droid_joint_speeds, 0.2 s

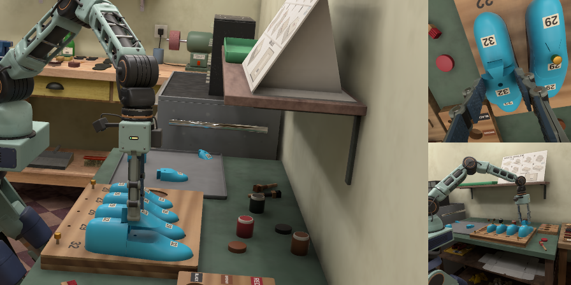R joints 28 45 -30 74 22 61 121, 459 -451 131, 4 -9 -99, 0 100 -9, 49. Torso joints 291. Base. Camera 593 -1533 573, 2 97 -26, 100 0 8

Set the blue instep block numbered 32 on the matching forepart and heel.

[0.22, 0.14, 0.11, -0.29, 0.12, 0.31, -0.09, 0.71, 0.000, 0.000, 0.000, 0.00]
